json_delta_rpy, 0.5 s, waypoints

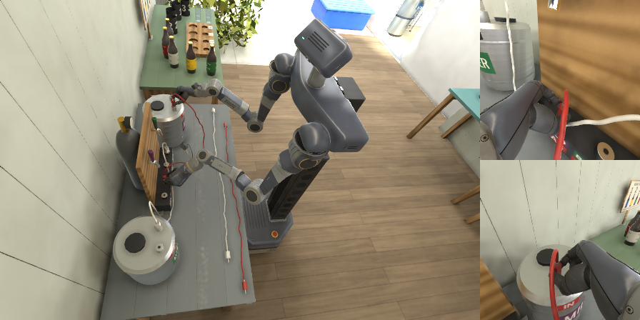R 570 -311 1026, 60 28 -75, 59 -78 19, 0, tips 26 39 121, 15 64 126, 7 45 63, -10 43 56, -22 42 51. L 616 43 846, 62 -28 -73, -51 -85 -11, 2, tips 23 -37 123, 16 -63 125, 6 -45 63, -10 -43 56, -22 -42 51. Base. Camera 458 699 1913, -17 -57 -80, -98 12 13

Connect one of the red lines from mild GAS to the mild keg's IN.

{"right": {"position": {"x": 2.9, "y": 0.8, "z": -2.9}, "rotation": {"roll": 3.9, "pitch": 3.4, "yaw": -4.5}, "thumb": {"thumb_x": -3.9, "thumb_y": 30.8, "thumb_z": -16.4}, "index": {"index_x": 8.7, "index_y": -41.9, "index_z": -22.5}, "middle": {"middle_x": 0.0, "middle_y": 0.1, "middle_z": 0.0}, "ring": {"ring_x": -0.2, "ring_y": 0.3, "ring_z": -0.1}, "little": {"little_x": 0.4, "little_y": 0.0, "little_z": -0.1}}, "left": {"position": {"x": 1.0, "y": -0.5, "z": -2.0}, "rotation": {"roll": -3.7, "pitch": 2.8, "yaw": 4.5}, "grip": 0.00, "thumb": {"thumb_x": -1.3, "thumb_y": -35.2, "thumb_z": -19.1}, "index": {"index_x": 7.5, "index_y": 40.0, "index_z": -21.3}, "middle": {"middle_x": -0.1, "middle_y": 0.1, "middle_z": 0.8}, "ring": {"ring_x": -0.2, "ring_y": 0.1, "ring_z": 0.1}, "little": {"little_x": 0.4, "little_y": 0.1, "little_z": 0.7}}, "base": {"forward": 0.1, "left": 0.0, "turn_left": 0.0}}
